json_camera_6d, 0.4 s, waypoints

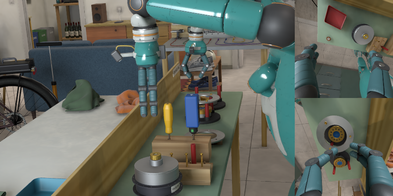R 201 -100 2014, 1 96 28, -96 -7 26, 29, tips 0 -24 145, 12 23 147, -12 23 146. L 9 8 1140, 7 96 26, 7 -26 96, 126, tips 0 75 145, 12 -74 147, -12 -74 147. Base. Camera 637, -7 -96 -26
{"right": {"position": [0.201, -0.100, 2.014], "rotation": [-0.271, 0.274, -0.923, -0.962, -0.070, 0.262], "gripper": 0.029, "thumb": [0.000, -0.024, 0.145], "index": [0.012, 0.023, 0.147], "middle": [-0.012, 0.023, 0.146]}, "left": {"position": [0.009, 0.008, 1.140], "rotation": [-0.995, 0.054, 0.088, 0.070, -0.264, 0.962], "gripper": 0.126, "thumb": [0.000, 0.075, 0.145], "index": [0.012, -0.074, 0.147], "middle": [-0.012, -0.074, 0.147]}, "base": [0.000, 0.000, 0.000]}

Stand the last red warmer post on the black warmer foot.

{"right": {"position": [0.181, -0.110, 1.866], "rotation": [-0.254, 0.270, -0.929, -0.967, -0.071, 0.244], "gripper": 0.029, "thumb": [0.000, -0.024, 0.145], "index": [0.012, 0.023, 0.146], "middle": [-0.012, 0.023, 0.146]}, "left": {"position": [0.009, 0.008, 1.139], "rotation": [-0.995, 0.054, 0.088, 0.070, -0.264, 0.962], "gripper": 0.126, "thumb": [0.000, 0.075, 0.145], "index": [0.012, -0.074, 0.147], "middle": [-0.012, -0.074, 0.147]}, "base": [0.000, 0.000, 0.000]}
